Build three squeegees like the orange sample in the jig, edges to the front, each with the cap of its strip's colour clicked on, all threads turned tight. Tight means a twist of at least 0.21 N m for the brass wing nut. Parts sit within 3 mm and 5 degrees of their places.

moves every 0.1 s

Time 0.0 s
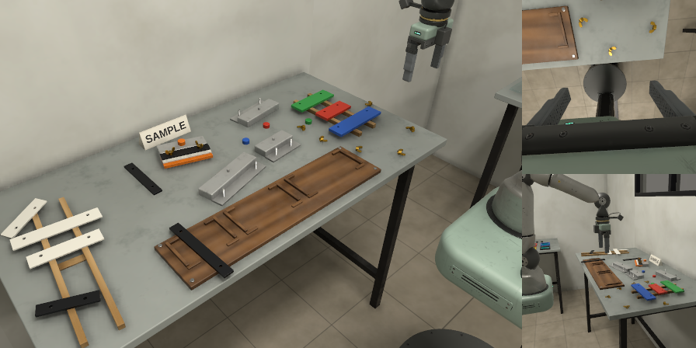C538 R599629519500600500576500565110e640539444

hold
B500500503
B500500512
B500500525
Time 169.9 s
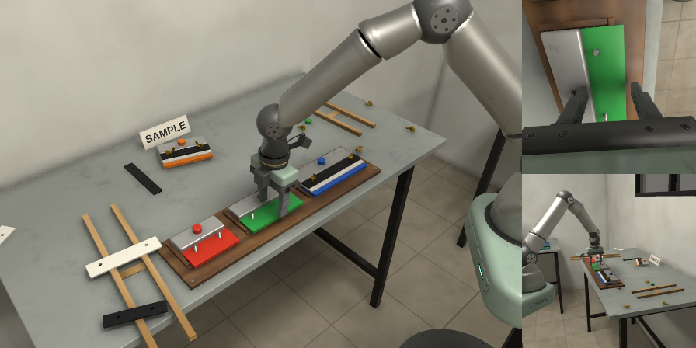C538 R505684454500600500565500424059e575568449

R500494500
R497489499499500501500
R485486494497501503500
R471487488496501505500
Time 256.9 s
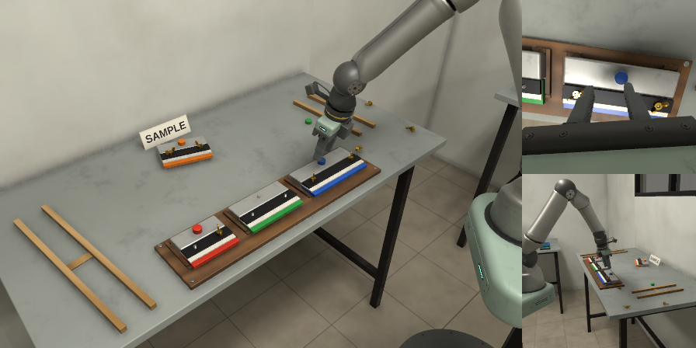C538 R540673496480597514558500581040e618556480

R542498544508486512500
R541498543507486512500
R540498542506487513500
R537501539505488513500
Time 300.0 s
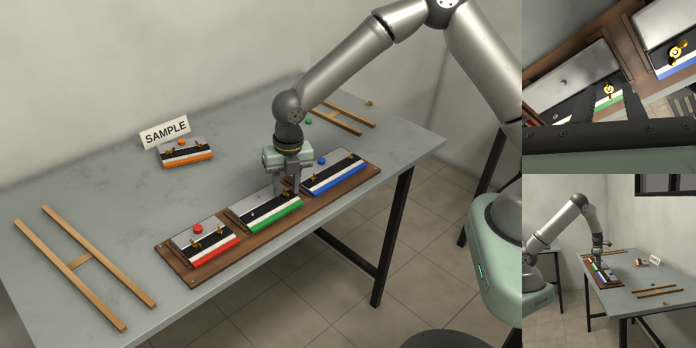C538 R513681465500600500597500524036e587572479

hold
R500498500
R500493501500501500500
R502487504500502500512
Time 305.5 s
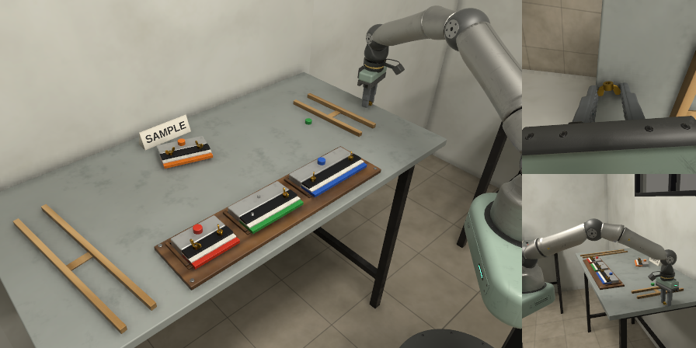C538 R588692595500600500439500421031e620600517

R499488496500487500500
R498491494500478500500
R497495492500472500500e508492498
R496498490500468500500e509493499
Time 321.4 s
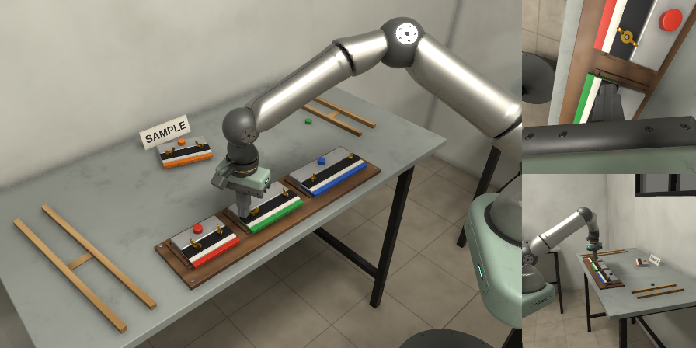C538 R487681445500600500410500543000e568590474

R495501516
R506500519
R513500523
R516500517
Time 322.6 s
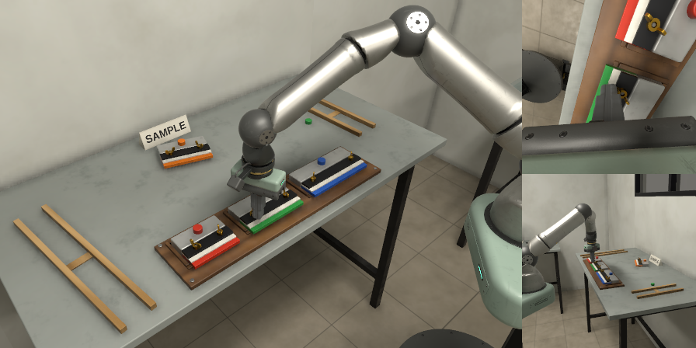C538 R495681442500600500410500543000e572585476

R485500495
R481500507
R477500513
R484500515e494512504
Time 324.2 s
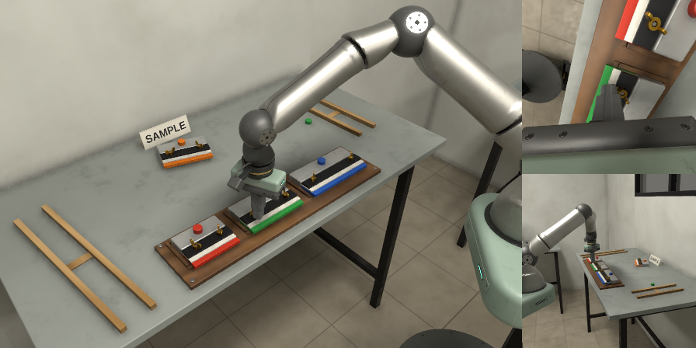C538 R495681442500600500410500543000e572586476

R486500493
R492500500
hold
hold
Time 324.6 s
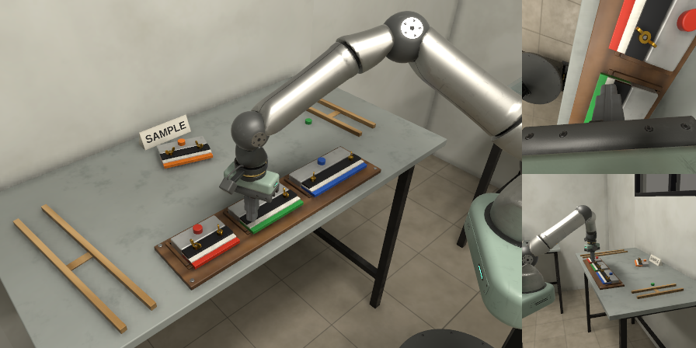C538 R493681442500600500410500543000e570588474

hold
R499500501500500500540
R499500501500500500540
R499500500500500500527
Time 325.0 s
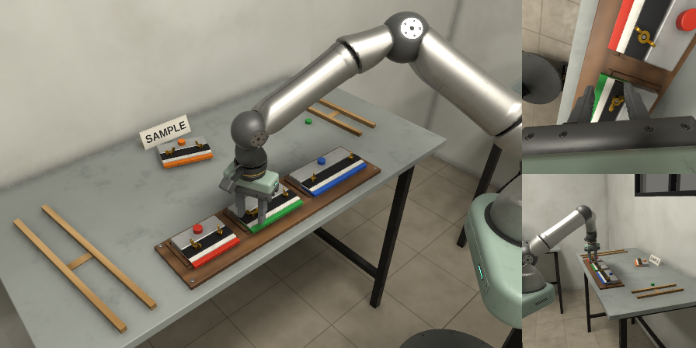C538 R492681442500600500410500543040e570588474

hold
R500500501500504500500
R498500506500522501500
R496500511500542501500
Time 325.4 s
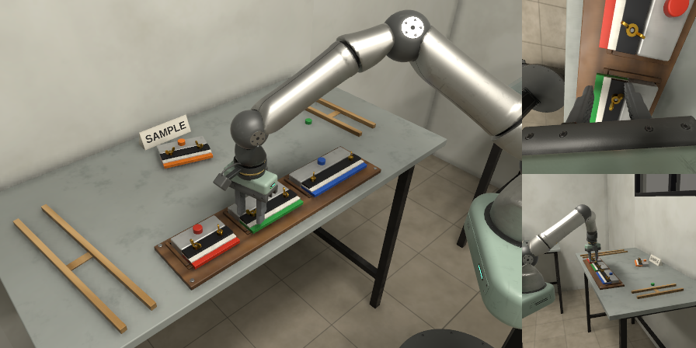C538 R492681444500600500422500563042e570587473

R499500512500551500500e501493494
R502500511500550500500
R504500508500539500500
R503500503500525500460
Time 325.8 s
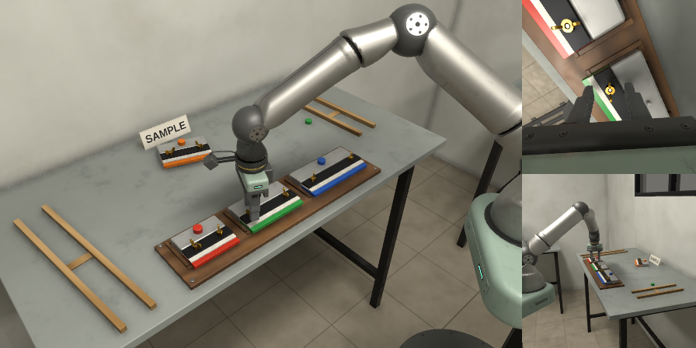C538 R493681448500600500477500597037e571583470

R502501501500512500460
R501501501500505500479
R500501500499513500500
R500501500500527500500
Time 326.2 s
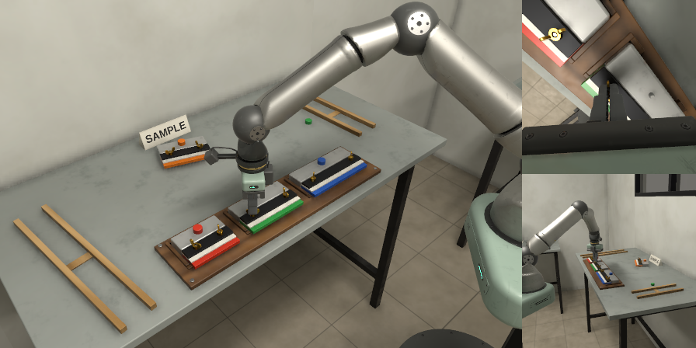C538 R493682448500600500493500600002e571582469

R500501500500542500500
R500501500500552500500e499493487
R500501500500556500500
R500501500500557500500
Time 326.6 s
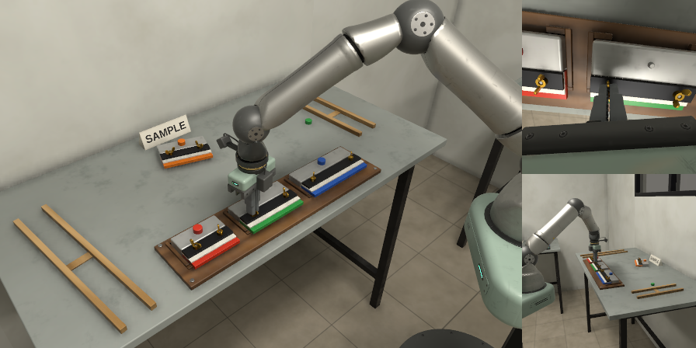C538 R493682448500600500570500571002e571578463

R500501500500557500500
R500501500499556500500e499494485
R500501500500546500500
R500500500500534500500
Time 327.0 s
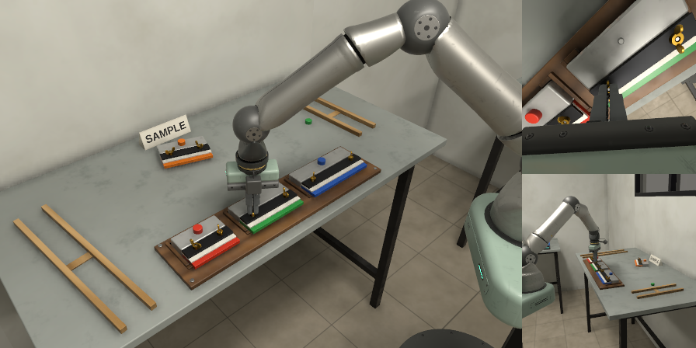C538 R493682448500600500600500504002e570575455

R500500500500519500500
hold
hold
R500500500500517500500
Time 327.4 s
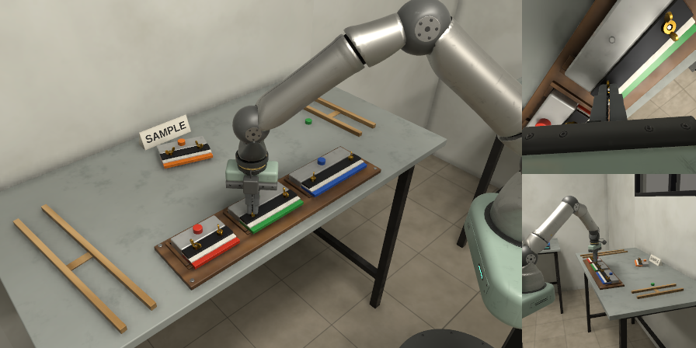C538 R493682448500600500599500489002e570575454

R500501500500535500500
R500501499500541500500e499498490
R500501500500538500500
R500501500500524500500
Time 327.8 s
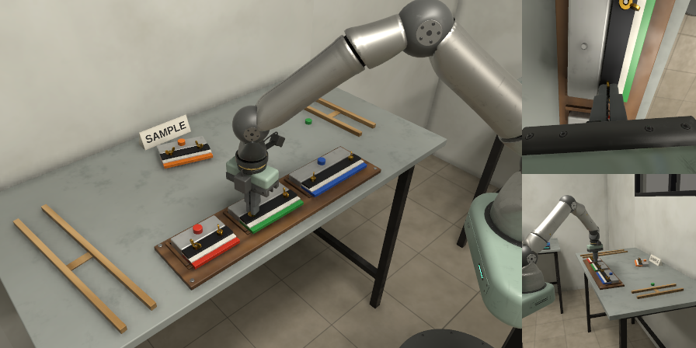C538 R493682448500600500579500439002e569574449

hold
hold
R500501499499517500500
R500501499499529500500
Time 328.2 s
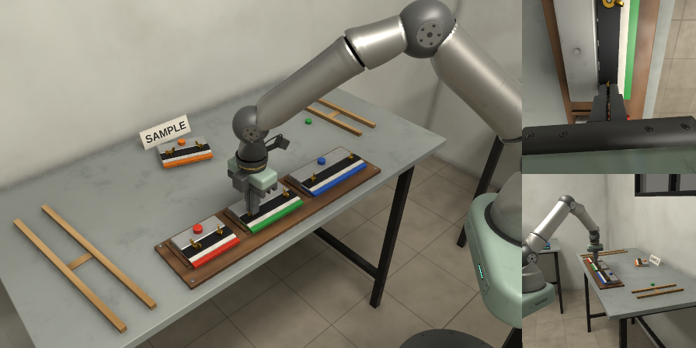C538 R493682448500600500566500425003e569574448

R500501499500521500500
hold
R500501500500503500500
hold
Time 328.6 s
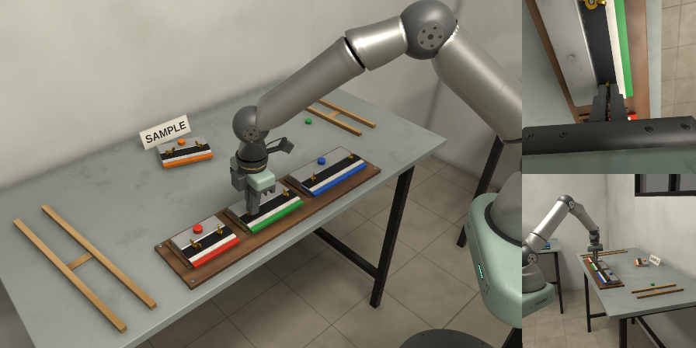C538 R493682448500600500557500418003e569573446

R500500499500501500533
hold
R500498500
R500493501
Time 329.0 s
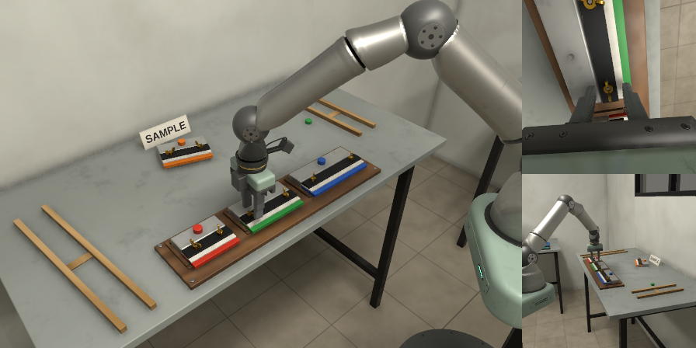C538 R493681448500600500556500417036e569573445

R501486503
R505480513500501500500
R509479526
R514488540
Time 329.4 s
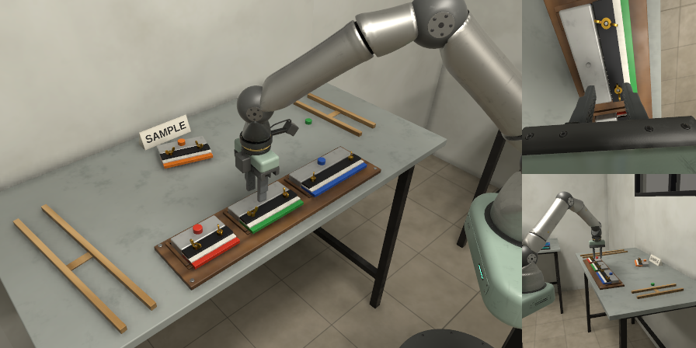C538 R496673456500600500556500417036e573569447

R518499551500501500500e513495525
R520504557e512498529
R521505558500501500500
R520505556
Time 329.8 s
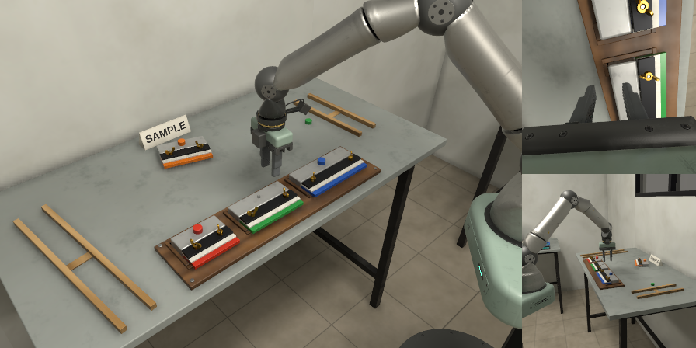C538 R504674478500600500554500416036e578568459

R520506556500501500500
R521506557
R521505557500501500500e510508528
R520505557e510510529
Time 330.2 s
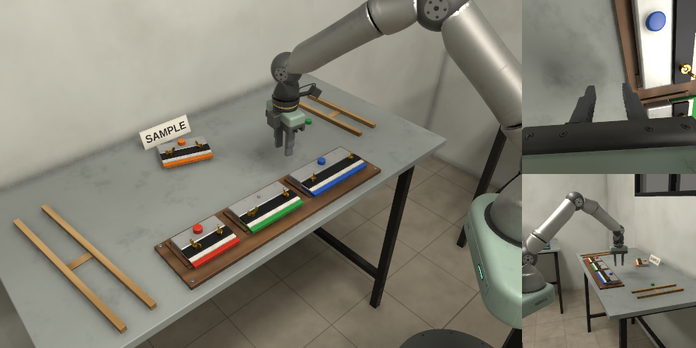C538 R513677503500600500553500415036e583570470

R520505558500501500500e508511528
R520505557e507512527
R520505557501501500500e508515527
R521506557e508518528
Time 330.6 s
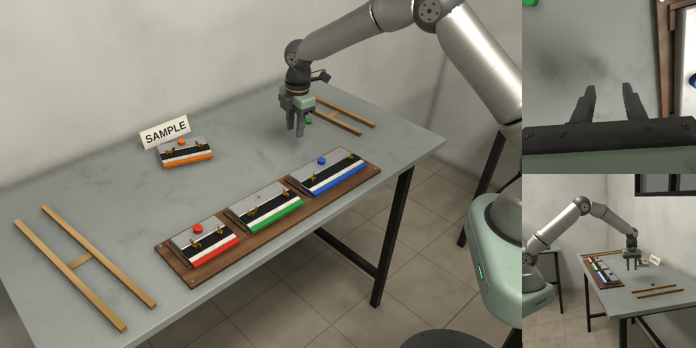C538 R523679532500600500552500415036e586576483

R520506556500501500500e507520528
R520505555e507522527
R519505554500501500500e507524526
R517504547e506524523
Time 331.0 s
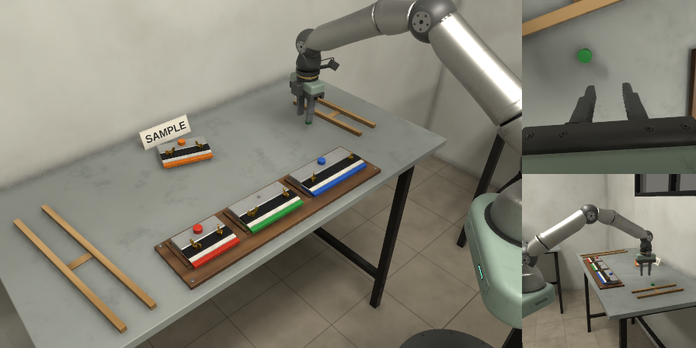C538 R532681556500600499551499414036e590586495

R513504537501501500500e505521518
R508503525e503515512
R505501515
R502500507
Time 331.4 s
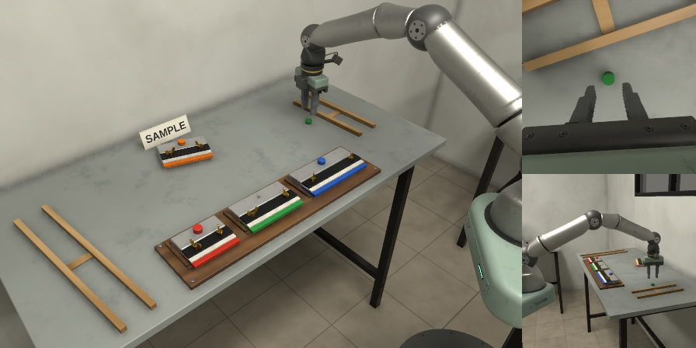C538 R536682566500600500550500414036e591593501

hold
hold
R500505499
R500511500
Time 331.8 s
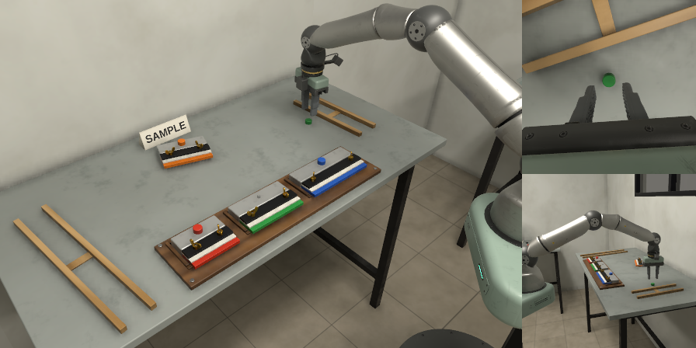C538 R536684566500600500550500414036e591593501

R500518500
R500520500
R500517499
R500512499
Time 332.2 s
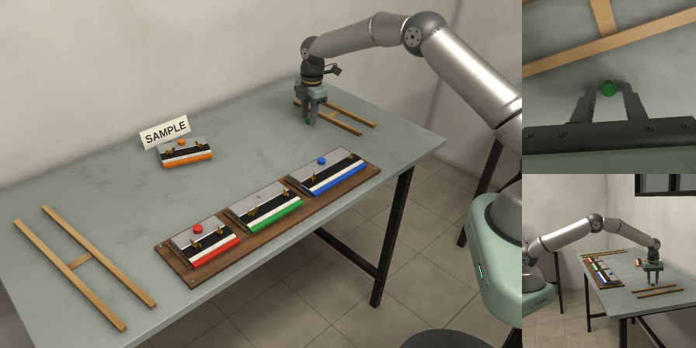C538 R536692566500600500550500414036e590597502

R500506500
hold
hold
R500499500500500500464
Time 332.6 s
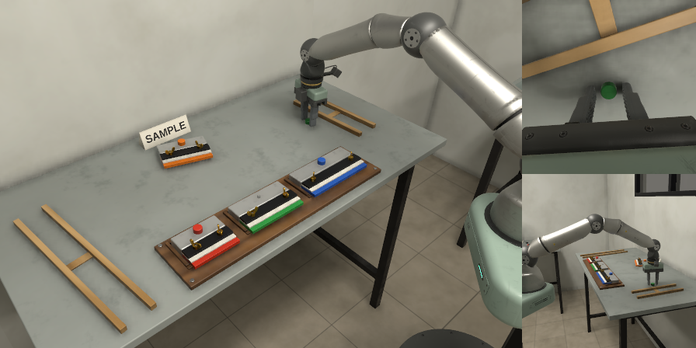C538 R536693566500600500550500414036e590598503

hold
R500500500
hold
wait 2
R500494499
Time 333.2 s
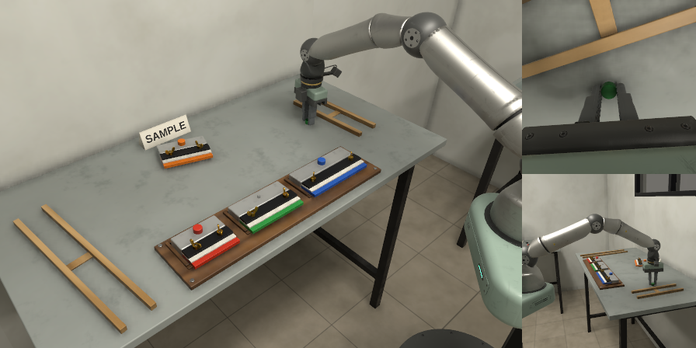C538 R536692566500600500550500414021e590598503

R499486496
R494481485
R489480471
R484485457
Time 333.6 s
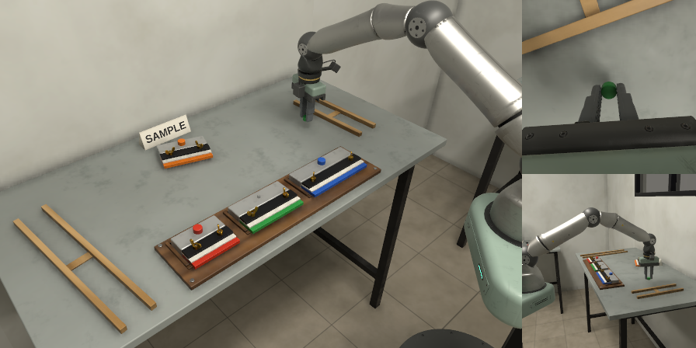C538 R532684557500600500550501414021e590590498

R480491449
R478494445e493477474
R479494444
R479494444
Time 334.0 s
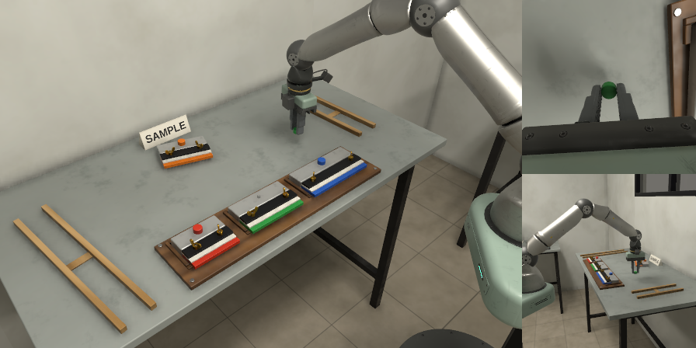C538 R523682532500600501550500414021e586579486

R478494443
R479494444
R479494445e493489475
R478494444e493491476
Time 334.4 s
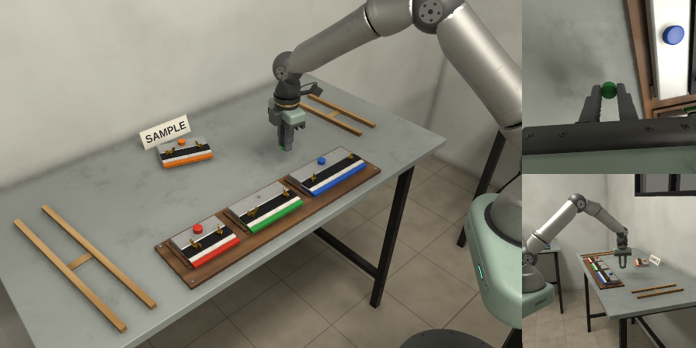C538 R513679507500600501550500414021e582572473

R479494444
R479494444
R478494445499500500500
R479494445
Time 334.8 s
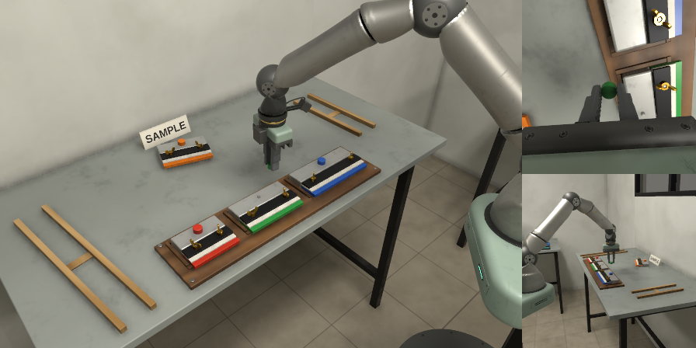C538 R503676482500600500550500413021e578570461

R480495448
R483500456e491502483
R487505467
R492509481
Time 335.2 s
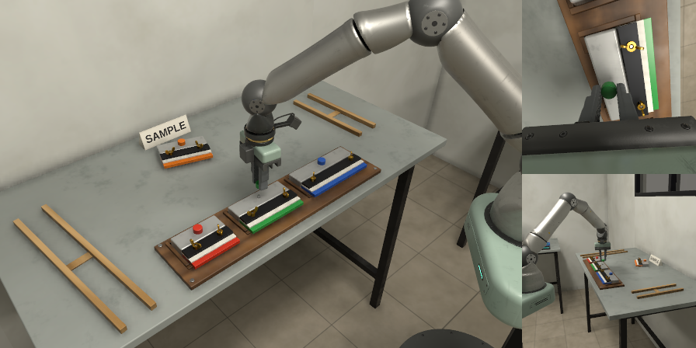C538 R497677465500600500550500414021e574570453

R497511493
R500507499
hold
hold
hold
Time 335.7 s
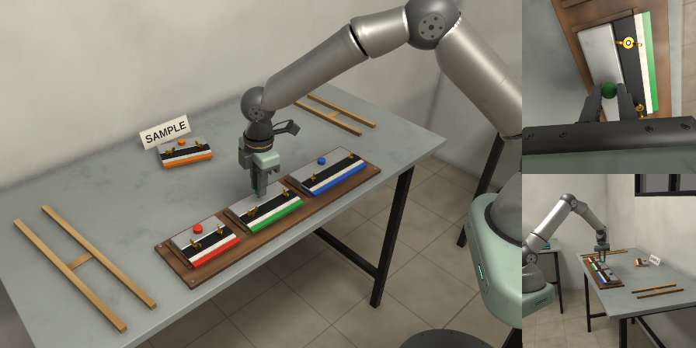C538 R496679464500600500550500414021e572572452

R500504501
R500508501
R500509501
R500507500
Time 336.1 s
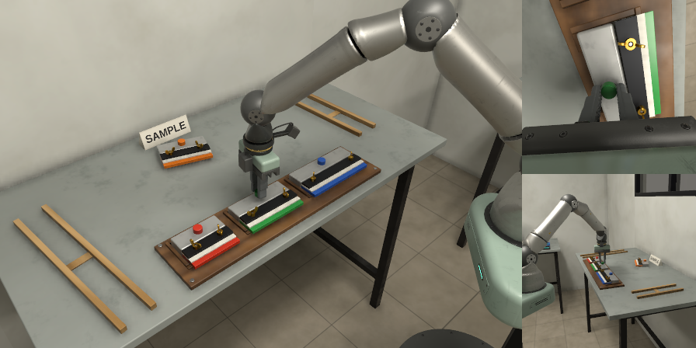C538 R496682464500600500550500414021e571573453

hold
hold
hold
R500501501
R500502501500500500511
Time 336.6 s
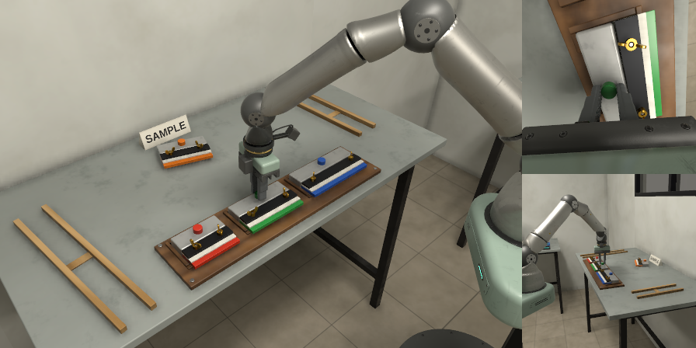C538 R496683464500600500550500414021e571573453

hold
R500501500
hold
R500499500
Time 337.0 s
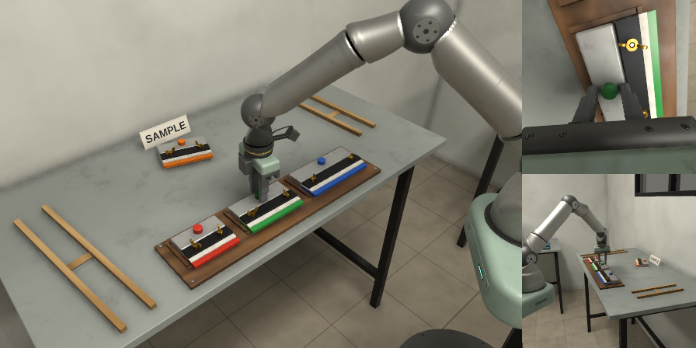C538 R496683464500600500550500414032e571574453

R500496500
R500493500
R500492500
R500493500
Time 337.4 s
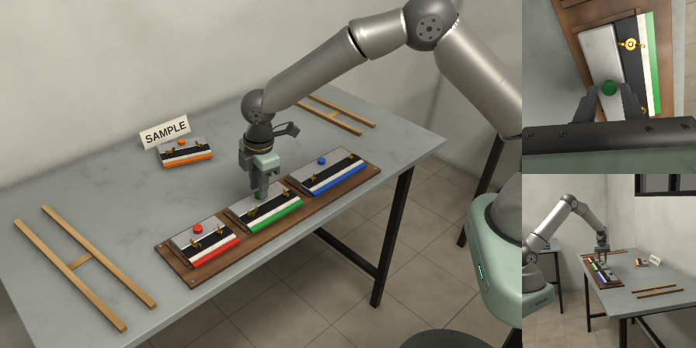C538 R497680464500600500550500414032e571572453

hold
hold
R500500500500500500468
hold
